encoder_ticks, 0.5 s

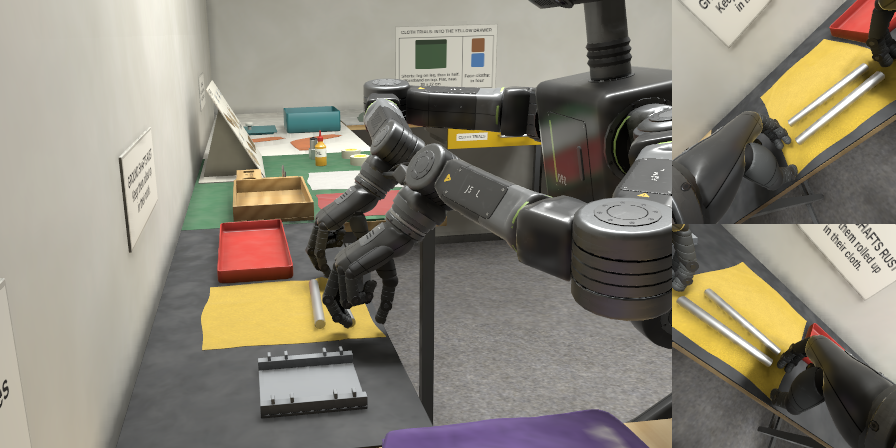R joints 103 27 -99 117 -128 79 -92, 488 -28 827, 0 0 -100, 99 13 0, 33, tips 15 23 124, 23 70 126, 7 70 125, -10 40 66, -21 39 59. L joints 84 56 -77 128 48 -83 71, 474 186 828, 0 0 -100, -100 2 0, 32, tips 15 -23 124, 24 -70 126, 6 -70 125, -10 -41 66, -22 -39 60. Torso joints 178. Base. Camera 571 1098 1212, -7 -96 -26, -100 8 -3
3225,2359,922,3374,593,2943,1005,33,15,23,124,23,70,126,7,70,125,-10,40,66,-21,39,59,3005,2681,1171,3508,2597,1109,2852,32,15,-23,124,24,-70,126,6,-70,125,-10,-41,66,-22,-39,60,178,0,0,2048

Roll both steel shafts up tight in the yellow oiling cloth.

3203,2359,907,3361,567,2926,1007,23,15,27,125,23,64,126,7,66,126,-10,40,66,-20,39,59,2979,2674,1159,3495,2564,1125,2861,21,15,-29,124,24,-64,126,6,-66,125,-10,-41,66,-21,-39,60,178,0,0,2048
